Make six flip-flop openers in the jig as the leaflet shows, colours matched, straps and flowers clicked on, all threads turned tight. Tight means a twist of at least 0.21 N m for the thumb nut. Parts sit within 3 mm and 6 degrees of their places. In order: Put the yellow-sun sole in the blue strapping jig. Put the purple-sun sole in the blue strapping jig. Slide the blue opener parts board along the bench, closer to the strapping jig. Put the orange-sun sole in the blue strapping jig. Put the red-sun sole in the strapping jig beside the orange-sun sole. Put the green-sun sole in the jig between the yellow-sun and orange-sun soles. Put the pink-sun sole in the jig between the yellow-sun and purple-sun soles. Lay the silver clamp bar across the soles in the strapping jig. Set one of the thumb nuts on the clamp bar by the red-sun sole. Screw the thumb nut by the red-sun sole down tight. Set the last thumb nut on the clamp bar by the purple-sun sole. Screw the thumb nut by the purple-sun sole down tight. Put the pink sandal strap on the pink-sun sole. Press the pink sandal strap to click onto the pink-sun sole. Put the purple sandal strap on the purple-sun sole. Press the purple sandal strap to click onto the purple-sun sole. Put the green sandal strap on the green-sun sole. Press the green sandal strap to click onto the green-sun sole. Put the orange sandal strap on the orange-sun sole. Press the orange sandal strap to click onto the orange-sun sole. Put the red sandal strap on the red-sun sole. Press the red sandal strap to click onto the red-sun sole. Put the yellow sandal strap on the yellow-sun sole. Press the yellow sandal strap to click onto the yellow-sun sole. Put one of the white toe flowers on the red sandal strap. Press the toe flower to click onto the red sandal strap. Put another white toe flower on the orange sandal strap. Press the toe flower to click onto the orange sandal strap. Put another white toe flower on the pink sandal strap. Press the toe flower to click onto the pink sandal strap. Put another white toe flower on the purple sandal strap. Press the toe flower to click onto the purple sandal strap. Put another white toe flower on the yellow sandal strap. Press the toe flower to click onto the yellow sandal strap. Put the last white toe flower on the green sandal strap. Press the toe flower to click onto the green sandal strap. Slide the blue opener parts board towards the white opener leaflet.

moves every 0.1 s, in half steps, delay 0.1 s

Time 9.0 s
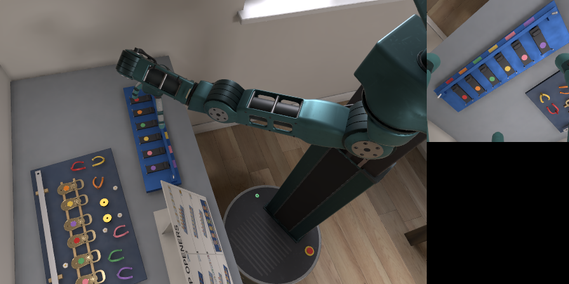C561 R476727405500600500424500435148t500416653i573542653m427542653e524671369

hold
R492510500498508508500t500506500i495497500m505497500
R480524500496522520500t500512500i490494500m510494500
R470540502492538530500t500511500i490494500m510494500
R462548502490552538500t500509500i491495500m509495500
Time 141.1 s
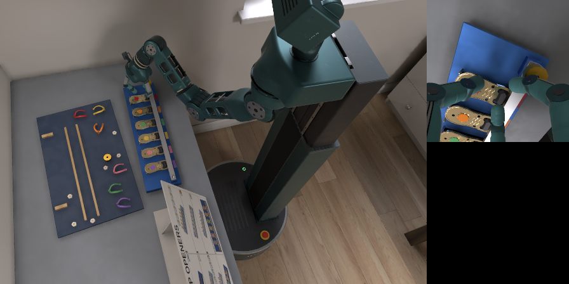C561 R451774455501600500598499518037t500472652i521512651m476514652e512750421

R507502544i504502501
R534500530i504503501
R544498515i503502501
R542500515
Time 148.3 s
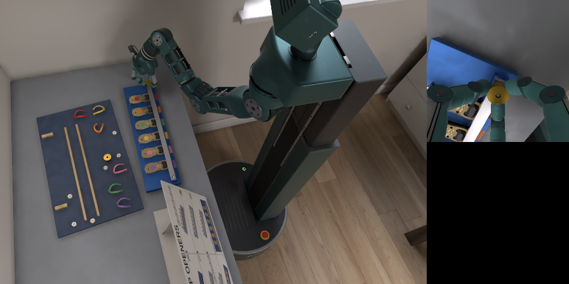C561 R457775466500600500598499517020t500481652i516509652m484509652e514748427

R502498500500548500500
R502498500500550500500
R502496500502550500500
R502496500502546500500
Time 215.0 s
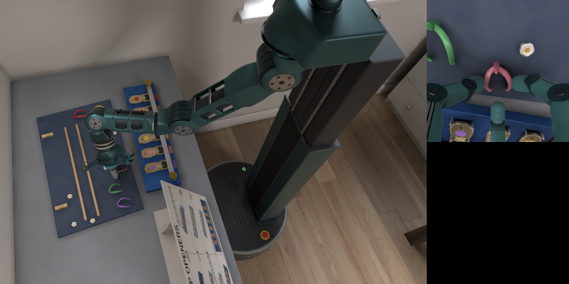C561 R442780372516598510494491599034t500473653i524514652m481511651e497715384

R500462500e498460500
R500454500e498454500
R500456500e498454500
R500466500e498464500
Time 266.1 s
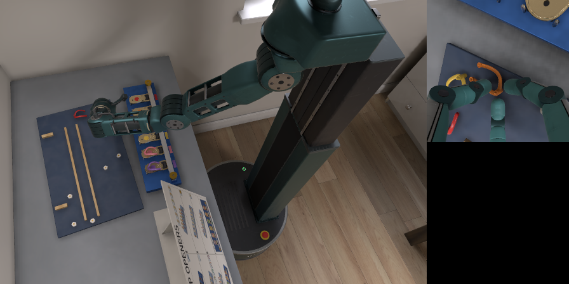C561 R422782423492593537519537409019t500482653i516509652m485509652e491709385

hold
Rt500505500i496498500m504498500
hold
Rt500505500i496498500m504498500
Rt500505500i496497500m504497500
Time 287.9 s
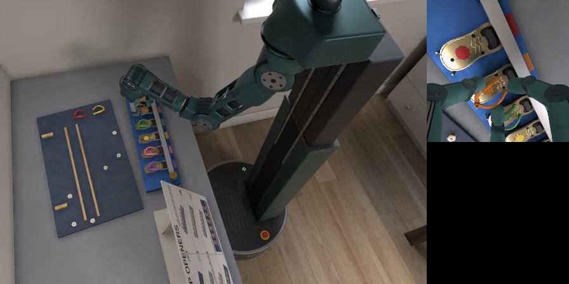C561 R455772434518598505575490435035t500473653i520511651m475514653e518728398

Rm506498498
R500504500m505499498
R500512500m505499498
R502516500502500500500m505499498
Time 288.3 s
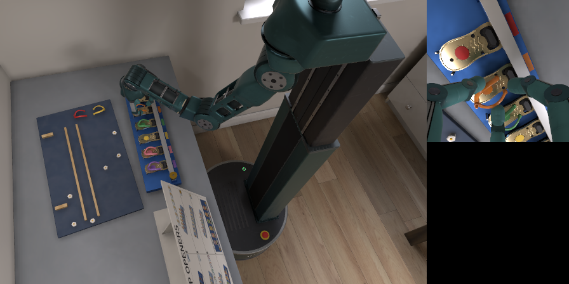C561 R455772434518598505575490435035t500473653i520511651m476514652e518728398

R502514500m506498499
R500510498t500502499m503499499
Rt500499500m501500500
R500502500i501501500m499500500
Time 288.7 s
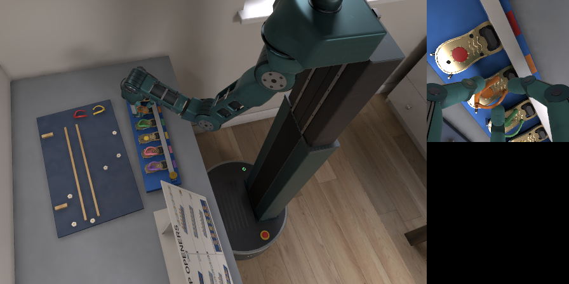C561 R455775434518598506575491435035t500473653i520511651m475514652e519729397

Rt500499500i502501500m498501500
Rt500498500i503502500m498501500
Rt500497500i503502500m497502500
Rt500496500i503502500m497502500
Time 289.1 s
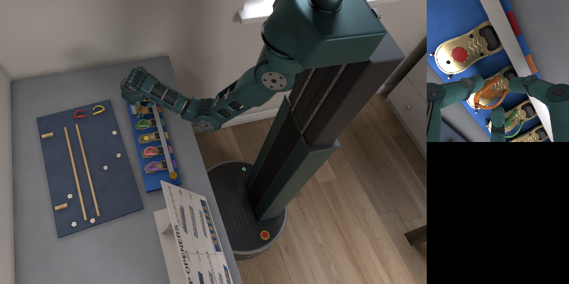C561 R455775434518598506575491435040t500471653i522513651m473515653e519729397

Ri504502501m498501500
Rt500499500i504502501m501500500
hold
Ri502501501
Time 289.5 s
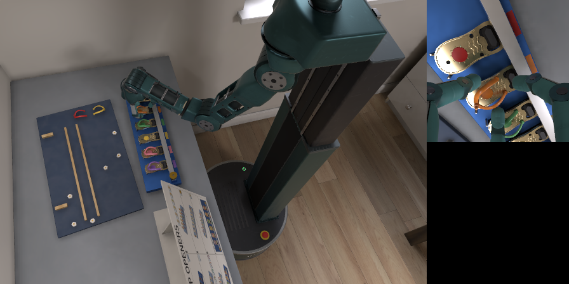C561 R455775434518598506575490435047t500467653i526515652m472516653e519729397

hold
Ri501501500
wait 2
R500488500
R500480500t500504500i498499500m503499500
R494482496500502500500t500509500i493496500m507496500
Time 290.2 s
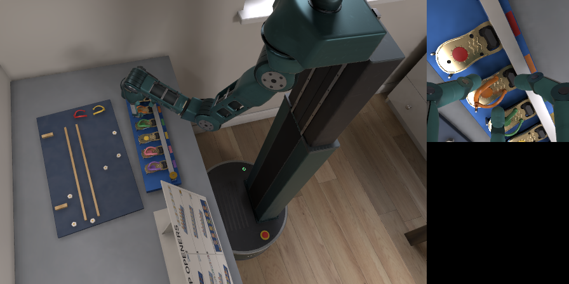C561 R455773434518598506575491435047t500468653i528516652m473516653e519729397

R488492494500504500500t500513500i490494500m511494500
R484496492500506500500t500513500i490494500m511494500
R484498492t500513500i490494500m511494500
R490498496500502500500t500506500i490494500m505497500
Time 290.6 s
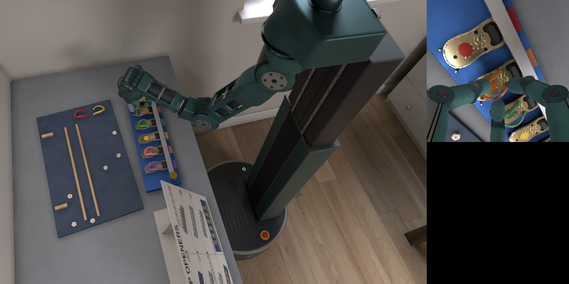C561 R453772433518598506573491432022t500482653i518510653m483510653e517728397

Rt500505500i495497500m505497500
Rt500502499m502499499
Rt500506498i495497497m507496497
Rt500503500i498499500m503498500
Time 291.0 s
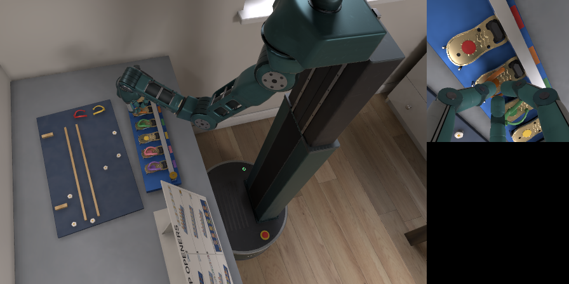C561 R452771433518598506573491432008t500489652i511506653m489507652e516727397

Rt500504500i496498500m503498500
Rt500504501m503499501
R500502500t500504500i496498500m504498500
R500508500i496497500m504497500
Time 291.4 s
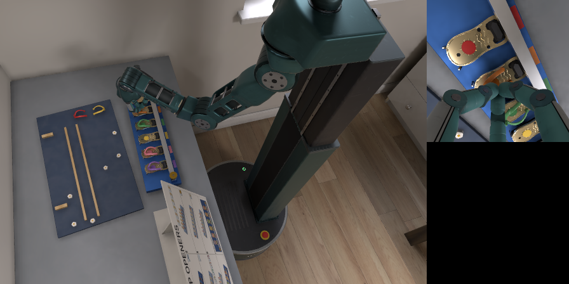C561 R452772433518598506573491432001t500493653i508505653m492505653e516727397

R500516500t500506497i494497497m506497497
R500520498i494496496m506496496
R500520498
R500524498t500514492i483490489m516491489
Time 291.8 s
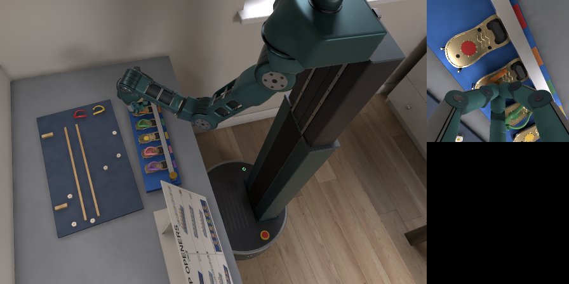C561 R452774433517598506573491432000t500494653i507504653m494504652e516727397

R502530500t500523486i473484479m526485480
R500528500t500527482i468482473m530483474
hold
Rm529483475
hold
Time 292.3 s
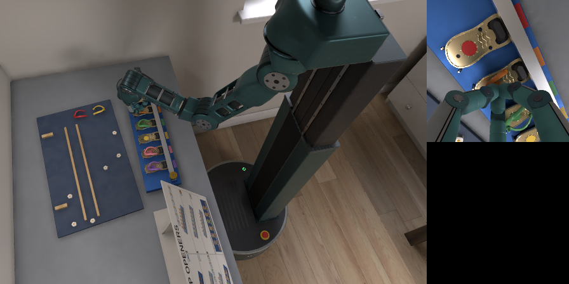C561 R451774433517598506573492432000t500495652i506503652m495503651e516727397

R502524498t500525483i470483474m529483476
R502510498t500514490i481489484m518490486
R502494500t500490498i503502496m496502497
R498470500t500474501i519511500m480512501
R492444498500502500500t500478501i521512502m479512502
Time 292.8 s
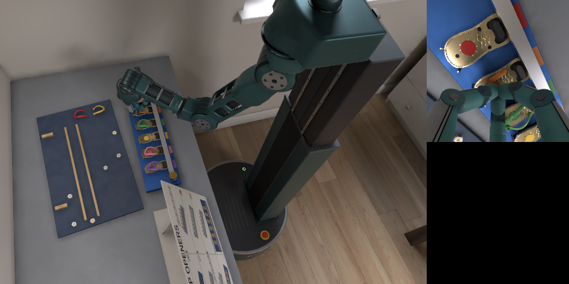C561 R452774433518598505573490432001t500490651i507504650m493504649e516727397

R478422496498506504500t500483501m482510503
R464412498496510506500
R446414499492520510500i503502500
R432422499488528514500
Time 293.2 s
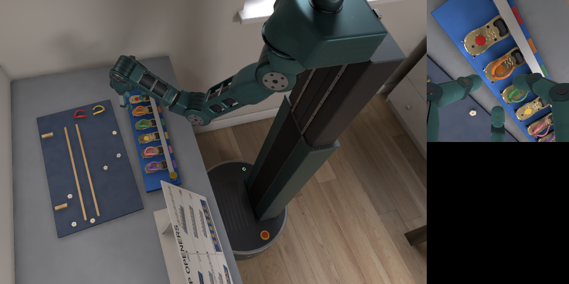C561 R446757432514599503569492428046t500468652i527515653m473515652e510723399

R424430497486534518500
R422434495484536522500
R418440495482540524500
R416446495482542524500
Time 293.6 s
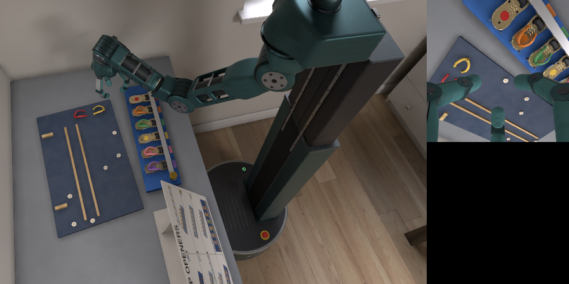C561 R429743431500599490550491414047t500468652i527516652m473516652e497712403

R412452495482542526500
R408456495482544526500
R408460495480546526500
R410462493482546528500
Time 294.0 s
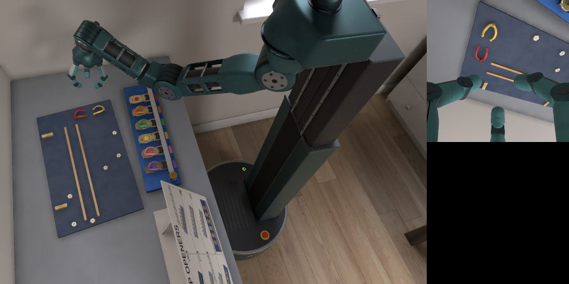C561 R410733430478595480523485404047t500468652i527516652m473516652e487700406

R422470493484538524500
R440478493488528516500
R466488498494514510500
hold
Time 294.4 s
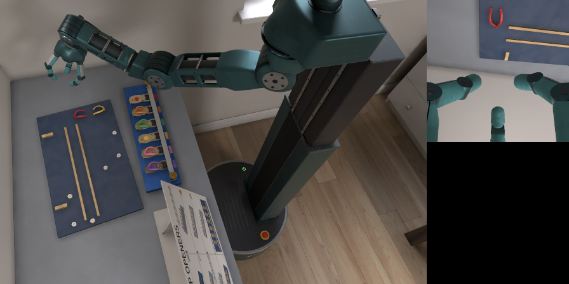C561 R394727428459588478502476403047t500468652i527516652m473516652e480688406

hold
hold
hold
R500506500e500506500
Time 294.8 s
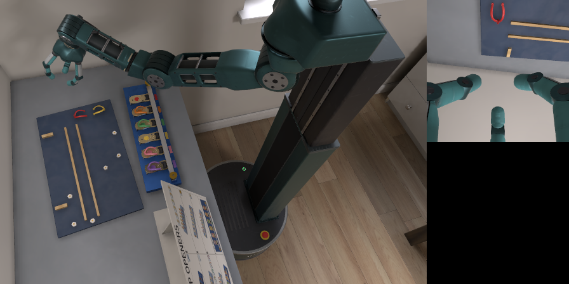C561 R394727429458588478502476403047t500468652i527516652m473516652e480687406

R500518500e500516500
R500530500e500528500
R500540500e500538500
R500550500e500544498
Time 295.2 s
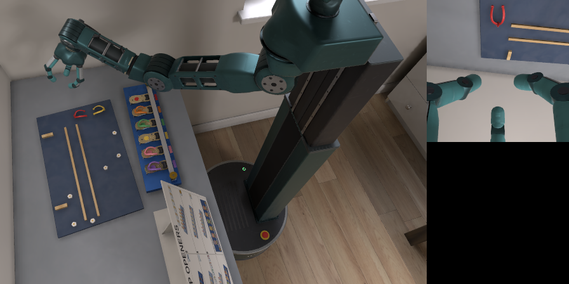C561 R394731429458588478502476403047t500468652i527516652m473516652e480690406

R500550500e500544498
R500544500e500542498
R500540500e500542500
R502540500e500542500
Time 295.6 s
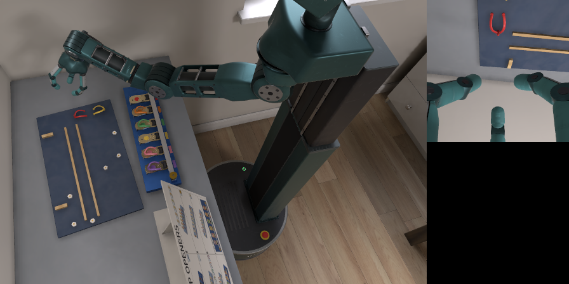C561 R394741429458588478502476403047t500468652i527516652m473516652e480699406

R502538500e500540500
R500538500e500538500
R500540500e498538500
R500540498e498538498
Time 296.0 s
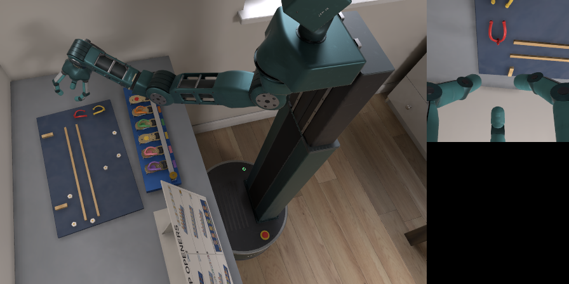C561 R394750429458588478502476403047t500468652i527516652m473516652e480708406

R500534498e498536500
R500536500e498536500
R500536500e498536500
R500538500e500538500
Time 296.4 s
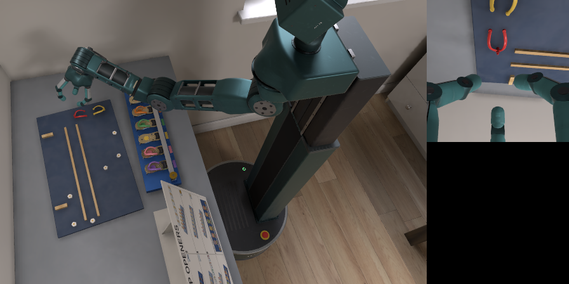C561 R394758428458588478502476403047t500468652i527516652m473516652e480716406

R500536500e498538500
R500538500e498538500
R500538500e498538500
R500538500e500540500
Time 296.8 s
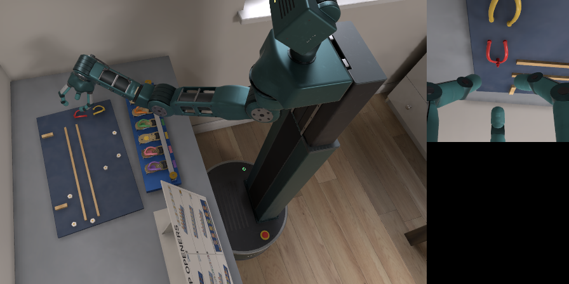C561 R394766428458588478502476403047t500468652i527516652m473516652e480724406

R500534500e498538500
R500524500e498532500
Re498518500
hold
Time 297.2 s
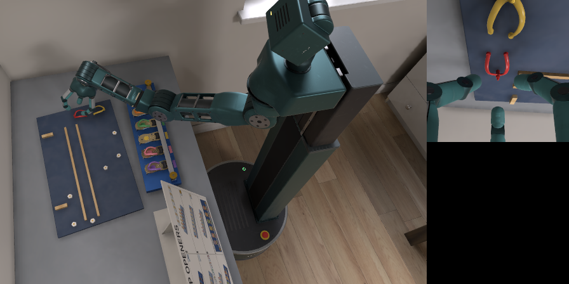C561 R394772428458588478502476403047t500468652i527516652m473516652e480732406

hold
R502502500
hold
R500502500
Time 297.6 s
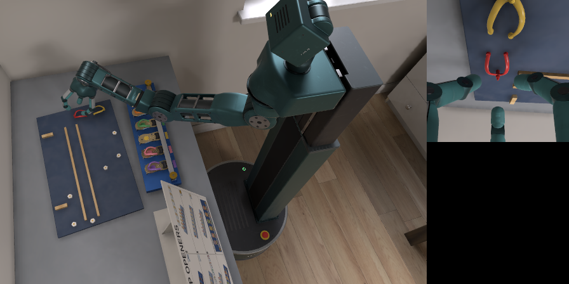C561 R394772428458588478502476403047t500468652i527516652m473516652e480732406

R496512498500502498500
R492524496
R490530496
R490528496502502500500
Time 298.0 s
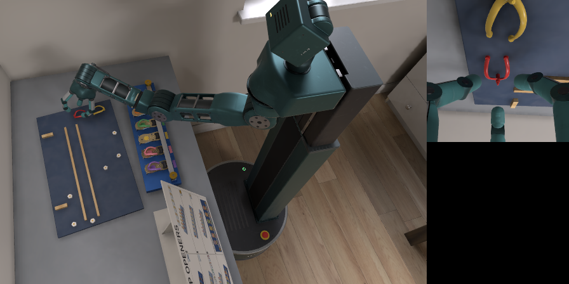C561 R393775428459588478501476403047t500468652i527516652m473516652e480732406

R492524496
R494522496
R496516498
hold
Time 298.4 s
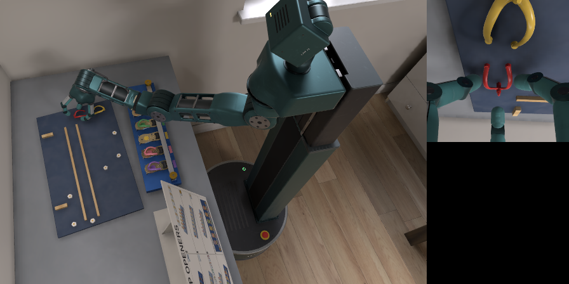C561 R391780427458589479500477403047t500468652i527516652m473516652e479731405

hold
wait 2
R502498500t500502500i498499500m502499500
Rt500505500i496497500m504498500
hold
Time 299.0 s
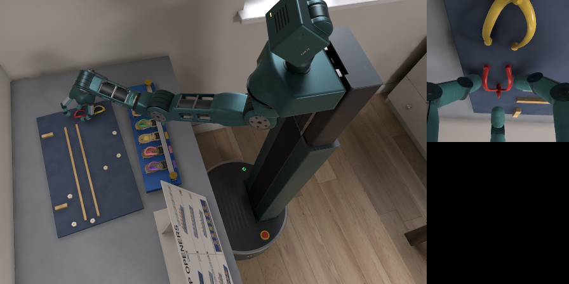C561 R391780427458588479500477403045t500469652i527515652m473515652e479731405

Rt500505500i496497500m504498500
Rt500499500i500500499m504498500
Rt500502500i497498499m501499500
Rt500504499i494497498m503498499
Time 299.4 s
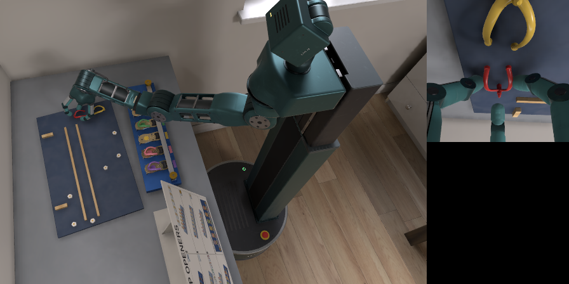C561 R392780427458589479500477403039t500471653i525515653m478513652e479731405

hold
Rt500505498
hold
hold
R500496498
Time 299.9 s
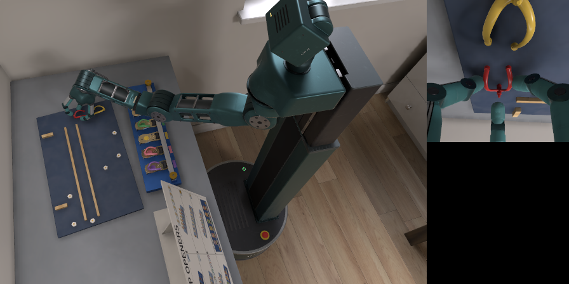C561 R392780427458588479500477403036t500472653i525514653m480511651e479731405

R500482498e498478500
R500466500e498460500
R500452500e500450500
R502456500e500454500
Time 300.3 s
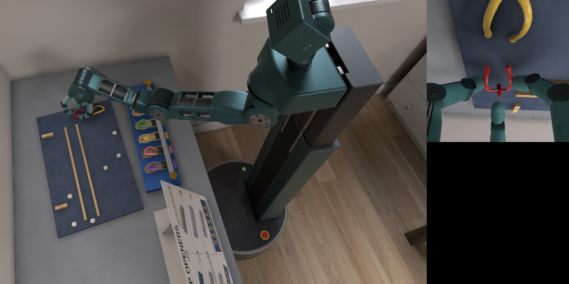C561 R391776427458589479500477403036t500472652i525514653m480511651e479727405

R500464500e500462500
R500482500
hold
hold
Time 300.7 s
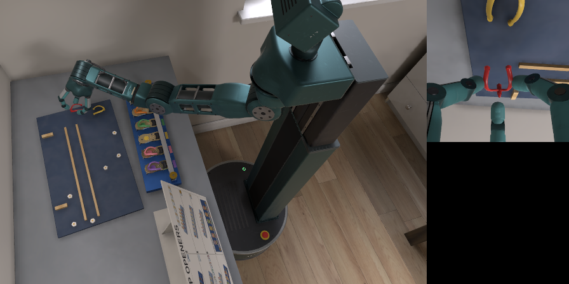C561 R391769427458588479500477403036t500472652i525514653m480511651e479719405

hold
hold
R524486510500502500500
R554476521500504500500
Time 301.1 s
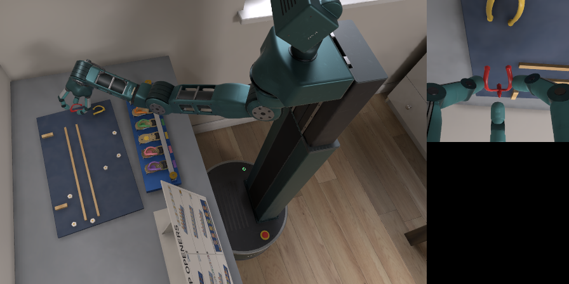C561 R392769427458589479500477403036t500472652i525514653m480511651e479720405

R582480529500506500500
R598486535498508500500
R606494537498510498500
R608498539500510498500
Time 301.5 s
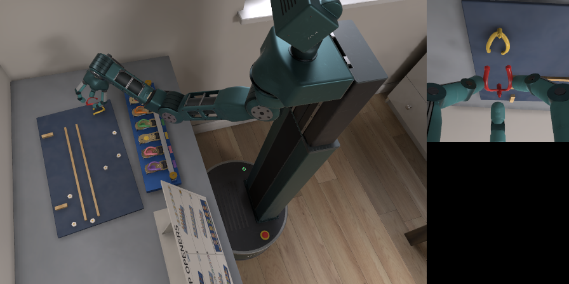C561 R409764434457588481495477403036t500472652i525514653m480511651e488735407

R608504537500510498500
R608508537500512500500
R606514537498512500500
R600520537498510498500
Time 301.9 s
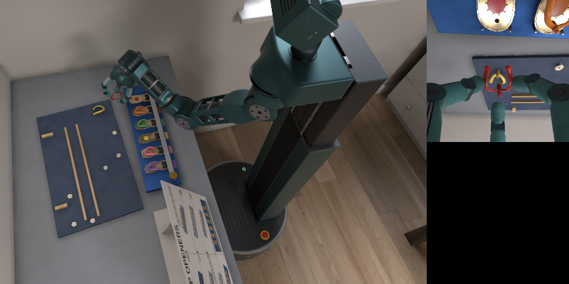C561 R431765442455588485487477404036t500472652i525514653m480511651e501748409

R580528531500508498500
R554532521
R528522508500502498500
R510510502
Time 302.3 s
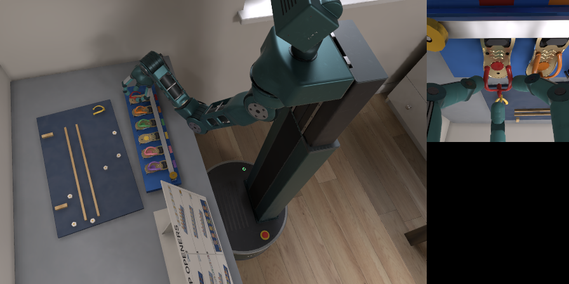C561 R446771447455588487482477404036t500472652i525514653m480511651e513756410

hold
hold
R498504504494500500500
R498510506490500502500
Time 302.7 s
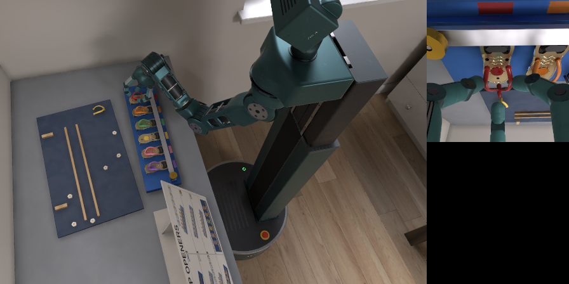C561 R446772447455589487482477404036t500472652i525514653m480511651e514756410

R500516506
R500516502t500503499i496498499
Rt500501500i499499500
R500504498t500499500i501500500
